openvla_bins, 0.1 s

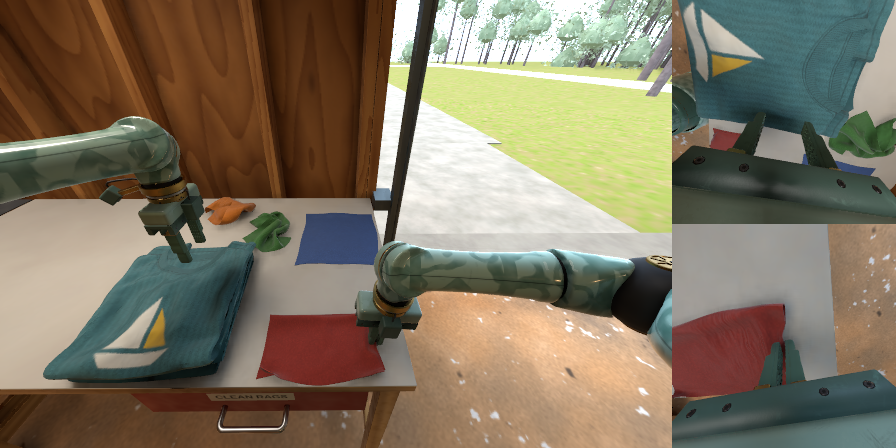R 83 237 497, -11 81 58, 99 9 7, 6. L -301 48 498, 0 81 58, -1 -58 81, 52. Base. Head 0 36. Camera 1318, 0 -81 -58

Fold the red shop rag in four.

126 124 125 128 130 125 17 128 128 128 128 128 128 120 128 128 128 128 128
